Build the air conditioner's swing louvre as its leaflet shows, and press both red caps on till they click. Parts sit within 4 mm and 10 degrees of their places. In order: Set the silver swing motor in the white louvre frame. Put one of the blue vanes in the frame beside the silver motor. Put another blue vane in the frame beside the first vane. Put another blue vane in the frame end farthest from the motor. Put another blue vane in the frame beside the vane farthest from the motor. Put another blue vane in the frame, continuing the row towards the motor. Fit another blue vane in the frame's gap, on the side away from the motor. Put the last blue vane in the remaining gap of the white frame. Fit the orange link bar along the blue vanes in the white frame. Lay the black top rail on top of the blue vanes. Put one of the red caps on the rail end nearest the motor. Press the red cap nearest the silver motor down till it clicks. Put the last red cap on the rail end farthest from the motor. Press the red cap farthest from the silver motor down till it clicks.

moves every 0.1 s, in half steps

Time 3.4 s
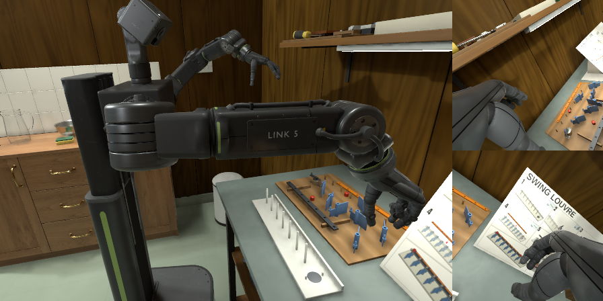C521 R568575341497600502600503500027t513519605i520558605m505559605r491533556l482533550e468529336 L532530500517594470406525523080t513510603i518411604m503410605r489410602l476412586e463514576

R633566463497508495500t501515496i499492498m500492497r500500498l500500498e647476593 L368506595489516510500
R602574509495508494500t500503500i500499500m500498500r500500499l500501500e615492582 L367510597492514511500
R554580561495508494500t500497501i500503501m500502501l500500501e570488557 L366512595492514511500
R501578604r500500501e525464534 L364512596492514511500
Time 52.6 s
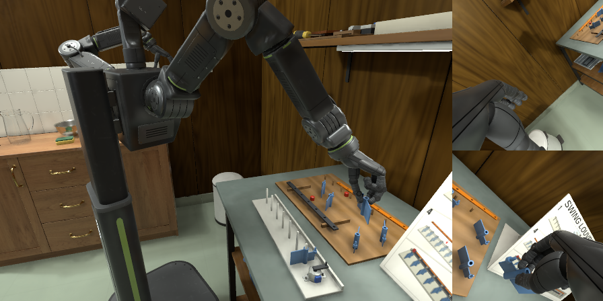C521 R573585376498597476599498484006t513531605i520549605m505550606r492534552l482534547e505484383 L426522573500600500401500484080t513510603i518411604m503410605r489410602l476412586e339501542

R420534523498580501500
R419536526498580501500e514520493
R417538526498580501500e520528490
R417536526501580502500e525532492
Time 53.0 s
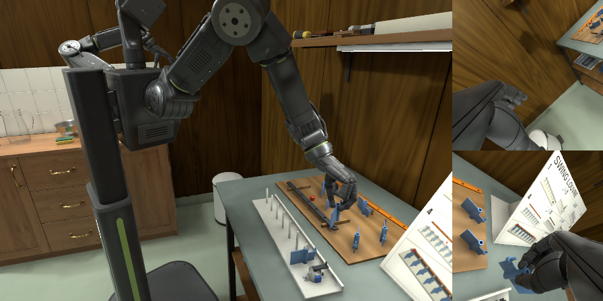C521 R560591380488597479581497441006t513531605i520549605m505550606r492534552l482534547e507486383 L426522573500600500401500484080t513510603i518411604m503410605r489410602l476412586e339502542

R419536526501580502500e531532500
R421536525501578502500e533532504
R426534522498570501500e533526513
R436530520499560503500e529526510
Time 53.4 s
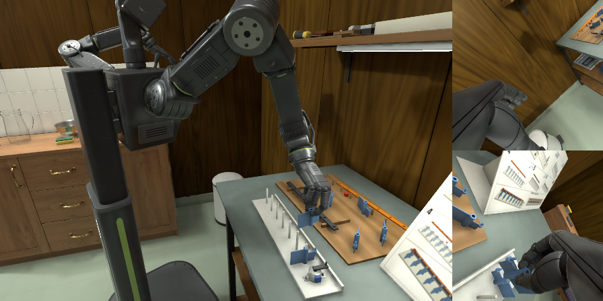C521 R547597383480597486548497412006t513531605i520549605m505550606r492534552l482534547e512491383 L426522573500600500401500484080t513510603i518411604m503410605r489410602l476412586e339501542

R453530514499544503500e525528506
R469530510501530502500
R483524506
hold
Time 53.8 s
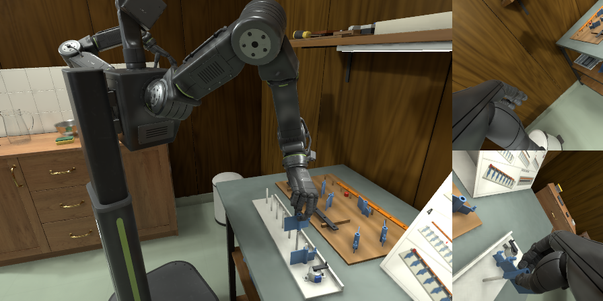C521 R542601385478597490533498405006t513531605i520549605m505550606r492534552l482534547e515495383 L426522573500600500401500484080t513510603i518411604m503410605r489410602l476412586e339502542

R496504502500502500500
hold
hold
R499500498
hold
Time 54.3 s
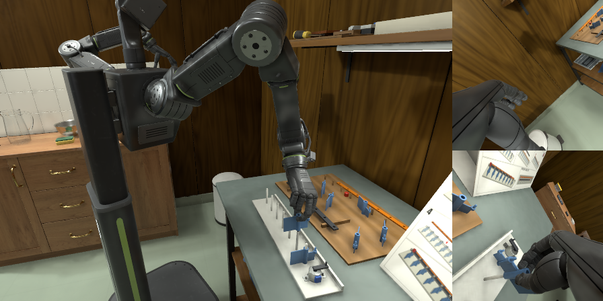C521 R541601385477597490532497405006t513531605i520549605m505550606r492534552l482534547e515496383 L426522573500600499401500484080t513510603i518411604m503410605r489410602l476412586e339502542

hold
R499502498
hold
hold
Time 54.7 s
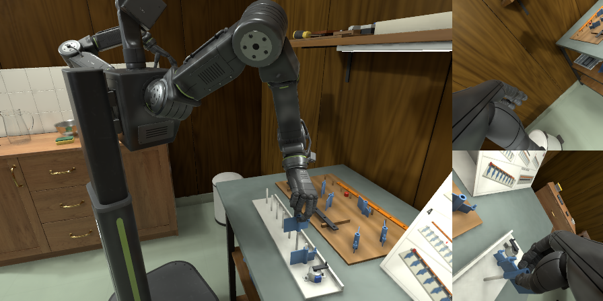C521 R541602385477597490532497405006t513531605i520549605m505550606r492534552l482534547e516496383 L426522573500600499401500484080t513510603i518411604m503410605r489410602l476412586e339502542

hold
R500500500504500503500
R502500499505500506500
R502502499
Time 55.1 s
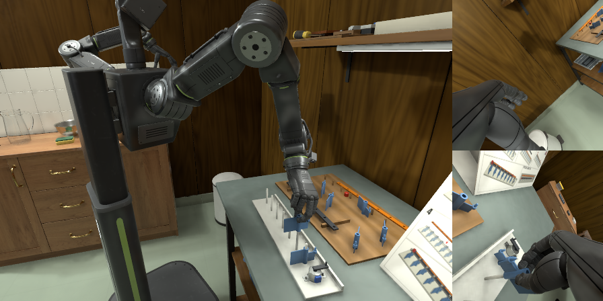C521 R542602385475597491532500405006t513531605i520549605m505550606r492534552l482534547e515496383 L426522573500600499401500484080t513510603i518411604m503410605r489410602l476412586e339502542

R500504500
R500506500i500499500
R499506498
R499510498
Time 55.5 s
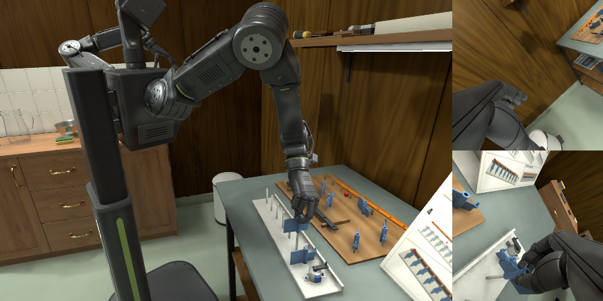C521 R542603385475596492532501405006t513531605i520549605m505550606r492534552l482534547e516497382 L426522573500600499401500484080t513510603i518411604m503410605r489410602l476412586e339502542

R497512499
hold
hold
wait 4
R498498501
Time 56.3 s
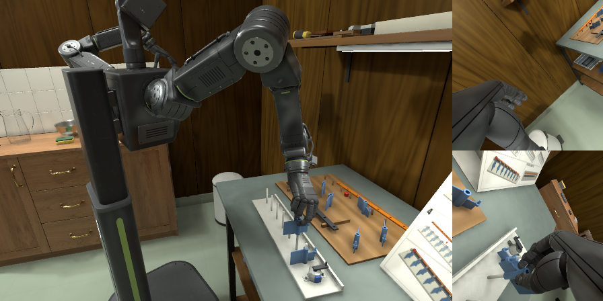C521 R542604385475596492532501405006t513531605i520549605m505550606r492534552l482534547e516499382 L426522573500600499401500484080t513510603i518411604m503410605r489410602l476412586e339502542

hold
hold
R498506501
R498514501500498500500
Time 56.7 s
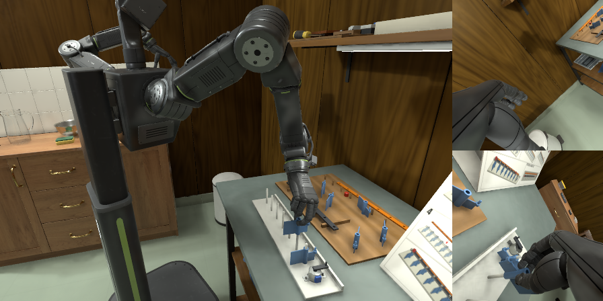C521 R542604385475596492532501405006t513531605i520549605m505550606r492534552l482534547e516499382 L426522573500600499401500484080t513510603i518411604m503410605r489410602l476412586e339502542

R498524501499498498500
R497532499
R497540499501498497500
R497542499501498497500
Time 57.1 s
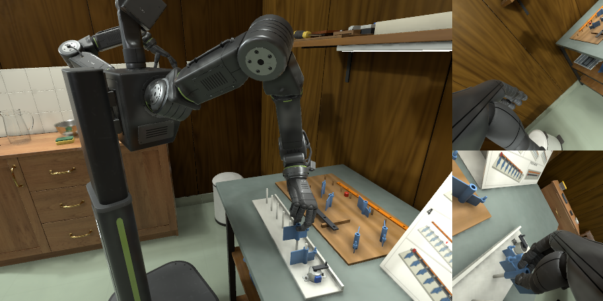C521 R542609385475597491533500406006t513531605i520549605m505550606r492534552l482534547e518503381 L426522573500600499401500484080t513510603i518411604m503410605r489410602l476412586e339502542

R497542499e513538496
R498538501
R498528501
R498518501
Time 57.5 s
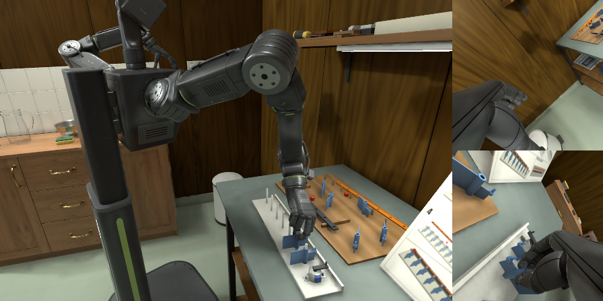C521 R542616385476597491534500406006t513531605i520549605m506550606r492534552l482534547e520509380 L426522573500600500401500484080t513510603i518411604m503410605r489410602l476412586e339502542

R497510499
hold
hold
R500500500
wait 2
Rt499502499i500499500m500498499
Rt501500500i500501500m500499500
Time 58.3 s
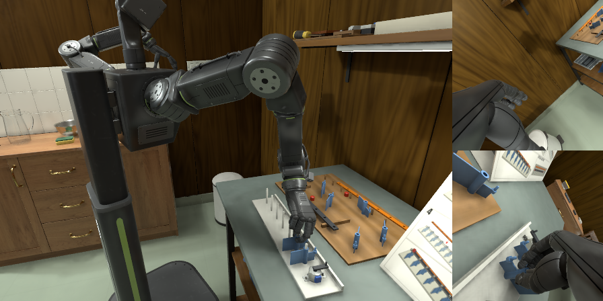C521 R542617385476597491534500406007t513531605i520549605m506551606r492534552l482534547e521511380 L426522573500600499401500484080t513510603i518411604m503410605r489410602l476412586e339502542

Rt500499500m500501500
Rt500498500i500502500m500502500
Rt500498500i500503500m500503500
Rt500497500i500503500m500503500
Rt500491500i500508500m500507500r500500501l500500501
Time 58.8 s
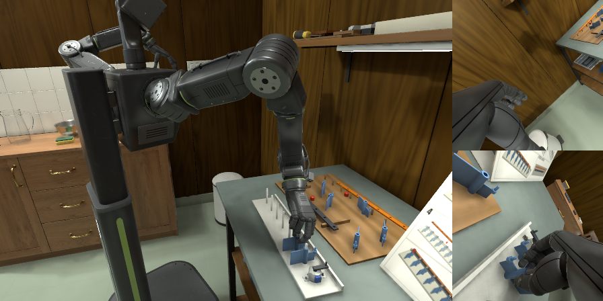C521 R542617385476597492534500406012t513528605i520552605m506554606r492534552l482534547e521511380 L426522573500600499401500484080t513510603i518411604m503410605r489410602l476412586e339502542

Rm500506499r500500502
Ri500504500m500503499l500499502
Rt499497500r500500502
hold
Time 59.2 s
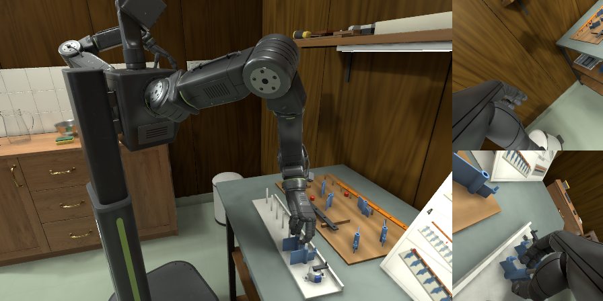C521 R542617385476597492534500406026t513520605i520558605m506559605r492534555l482533549e521511380 L426522573500600499401500484080t513510603i518411604m503410605r489410602l476412586e339502542

Rl501500501
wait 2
R497480499
R500458500
R519438502501494497500
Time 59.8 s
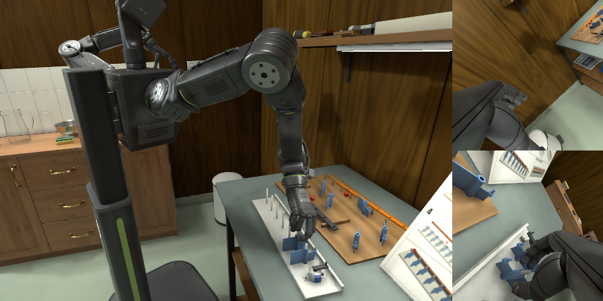C521 R542614385477597492534500406026t512520605i520558605m506559605r492534555l483533550e520508380 L426522573500600500401500484080t513510603i518411604m503410605r489410602l476412586e339502542

R544432503502488495500
R578448505503480492500e494466514
R607470506506474488500e505492511
R626490508506468486500e514516506
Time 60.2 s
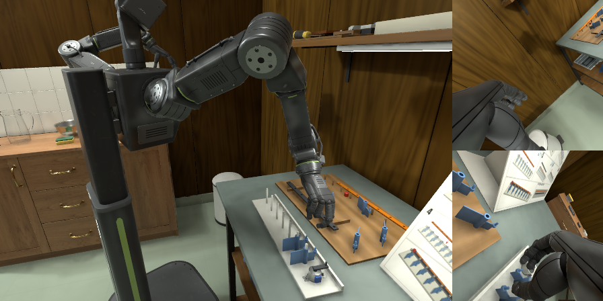C521 R555606386482598491545500410026t512520605i520558605m506559605r492534555l483533550e518502382 L426522573500600499401500484080t513510603i518411604m503410605r489410602l476412586e339502542

R635498508508466485500e516528501
R635500508510466484500e518536500
R634498507510466484500e519538502
R632498507510466484500e521540507
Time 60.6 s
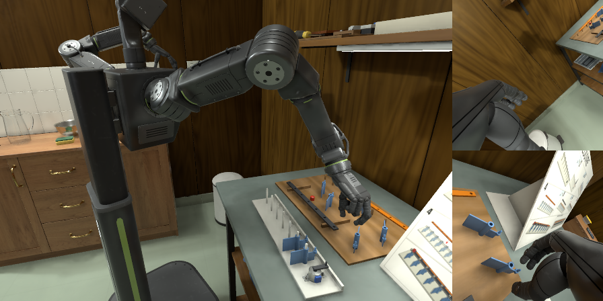C521 R578606388491599494561501421026t512520605i520558605m506559605r492534555l483533550e521507383 L426522573500600500401500484080t513510603i518411604m503410605r489410602l476412586e339501542

R628500507510466484500e524542513
R615502504511470486500e523540516
R597506504509474487500e522536518
R565518502506482490500
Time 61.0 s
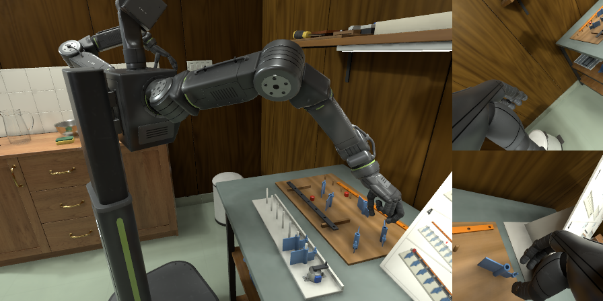C521 R597607389498600498573501432026t512520605i520558605m506559605r492534555l483533550e525514386 L426522573500600499401500484080t513510603i518411604m503410605r489410602l476412586e339502542

R534528501
R511524499
R502514499
hold
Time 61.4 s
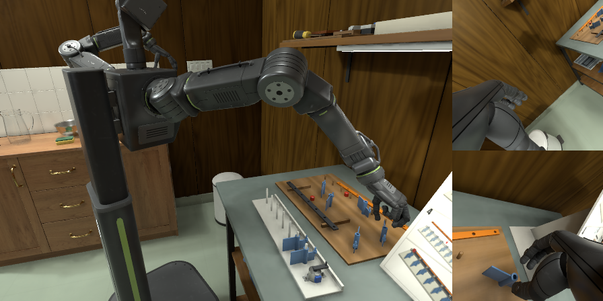C521 R600610389499600499575500434026t512520605i520558605m506559605r492534555l483533550e528517388 L426522573500600500401500484080t513510603i518411604m503410605r489410602l476412586e339502542

hold
hold
R497512499502500499500
R497524499
R499534498
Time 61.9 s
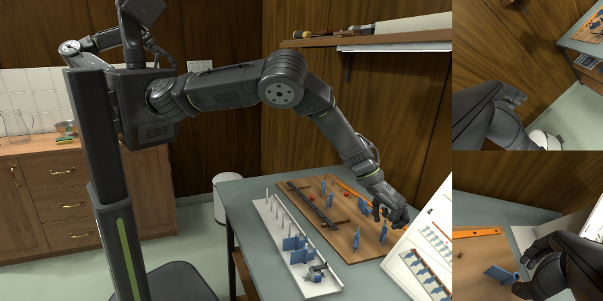C521 R600612389500600500575500434026t512520605i520558605m506559605r492534555l483533550e528518388 L426522573500600499401500484080t513510603i518411604m503410605r489410602l476412586e339502542

R499534498
R497526499
R497518499
R497508499502500499500
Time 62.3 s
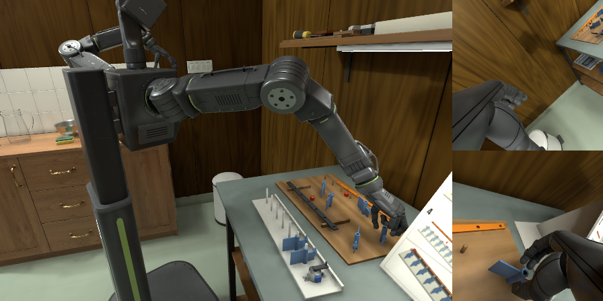C521 R600617389500600500575500434026t512520605i520558605m506559605r492534555l483533550e530521390 L426522573500600499401500484080t513510603i518411604m503410605r489410602l476412586e339502542

hold
hold
hold
Rt500507499i500495500m500495500
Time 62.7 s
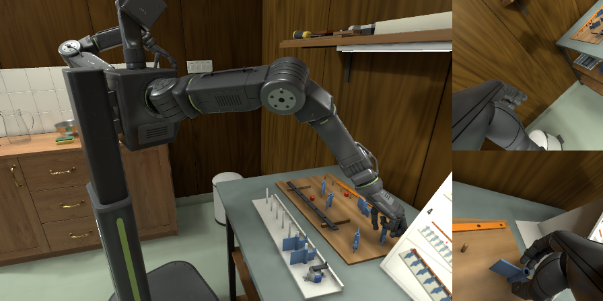C521 R600618389500600501575500434026t512520605i520558605m506558605r492534555l483533550e530522390 L426522573500600500401500484080t513510603i518411604m503410605r489410602l476412586e339502542

hold
Ri500495500m500495500
Rt500504500i500494500m500495500
Rt500503500i500495500m500495500
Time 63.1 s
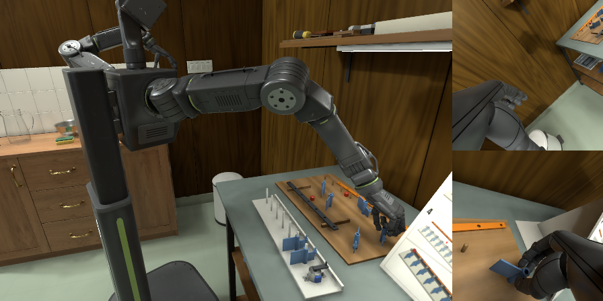C521 R600618389500600501575500434013t513527604i520552606m506553605r492534555l483533550e530522390 L426522573500600499401500484080t513510603i518411604m503410605r489410602l476412586e339502542

Rt500503500i500494500m500495500
Rt500504500i500494500m500495500
Rt500504500i500494500m500495500
Rt500501499i499498499m500499499
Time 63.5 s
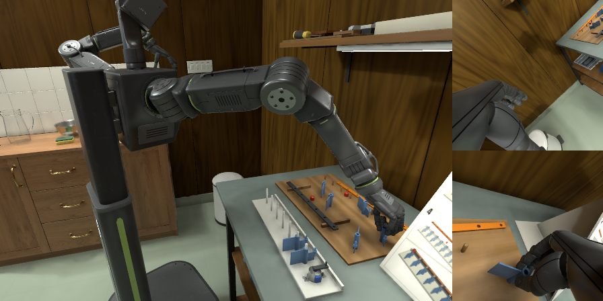C521 R600618389500600501575500434006t512528605i521546606m506547606r492534555l483533550e530522390 L426522573500600499401500484080t513510603i518411604m503410605r489410602l476412586e339502542

Rt501503499i499498499m500499499r500500499l500500499
R498496501r500500498
R498488501t501504499l500500498
R497474499
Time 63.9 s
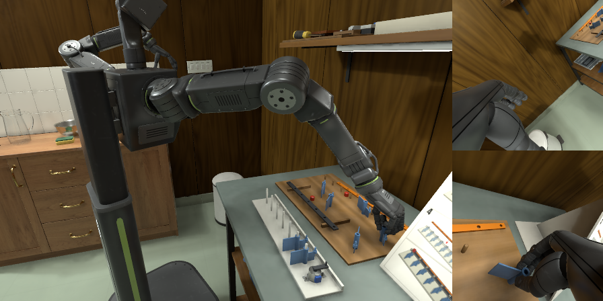C521 R600617389500600501575500434006t513528605i520547606m506548605r492534554l482533548e530521390 L426522573500600499401500484080t513510603i518411604m503410605r489410602l476412586e339502542

R497458499
R497446499
R497438499
R497442499e484468485
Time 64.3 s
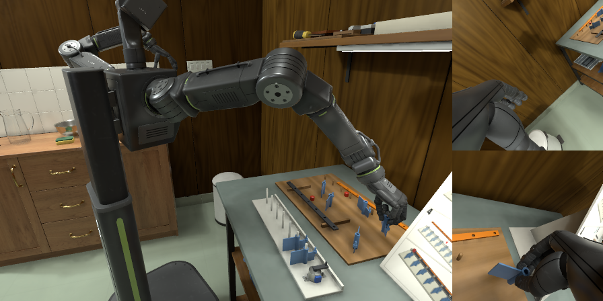C521 R600608389500600501575500434006t513529604i520547606m506548605r492534553l482533548e527517386 L426522573500600499401500484080t513510603i518411604m503410605r489410602l476412586e339502542

R497452499
R499466498
hold
hold
